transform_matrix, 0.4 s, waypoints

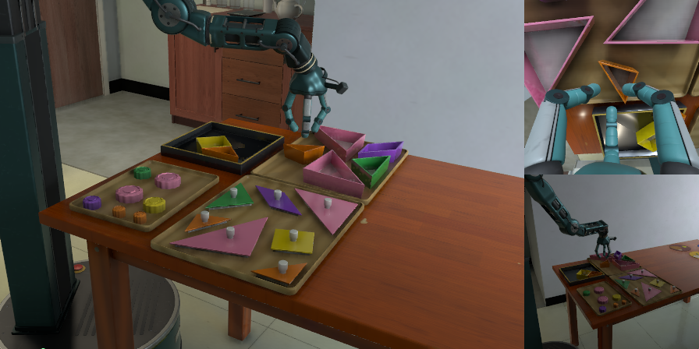R 596 -60 84, 0 0 -100, -92 -40 0, 39, tips 0 -28 152, 24 14 153, -24 14 153. Base. Camera 387 -1366 530, 7 91 -40, 100 -6 4
matrix: 0.397 -0.918 -0.004 0.596 -0.918 -0.397 -0.001 -0.060 -0.001 0.004 -1.000 0.084; gripper: 0.039; thumb: 0.000 -0.028 0.152; index: 0.024 0.014 0.153; middle: -0.024 0.014 0.153
base: 0.000 0.000 0.000

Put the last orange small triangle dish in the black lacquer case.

matrix: 0.386 -0.922 -0.006 0.596 -0.922 -0.386 -0.003 -0.060 0.001 0.007 -1.000 0.079; gripper: 0.033; thumb: 0.000 -0.025 0.152; index: 0.020 0.011 0.153; middle: -0.020 0.011 0.153
